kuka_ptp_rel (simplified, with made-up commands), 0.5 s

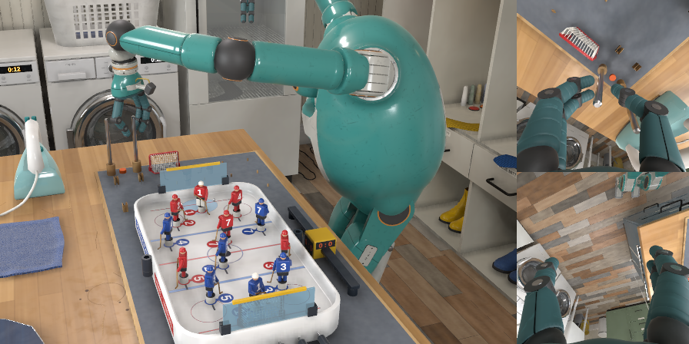R joints -22 123 71 108 -50 106 137, 310 -310 313, 1 0 -100, 0 100 0, 126, tips 0 -75 146, 12 74 147, -12 74 147. L joints 106 45 -82 57 -76 93 88, 601 183 128, -3 -3 -100, 58 81 -4, 23, tips 0 20 145, 12 -20 147, -12 -20 147. Torso joints 469. Base. Camera 342 1679 718, -3 -90 -43, -100 3 1

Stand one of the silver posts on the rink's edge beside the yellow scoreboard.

L: PTP_REL {A1 -1.57, A2 -0.06, A3 -0.32, A4 0.93, A5 -0.58, A6 -1.78, A7 0.37}
L: GRIP(21.2)
L: SET_thumb({thumb_x 0.0, thumb_y 0.1, thumb_z 0.8})
L: SET_index({index_x 0.0, index_y 2.0, index_z -0.2})
L: SET_middle({middle_x 0.0, middle_y 1.8, middle_z -0.1})
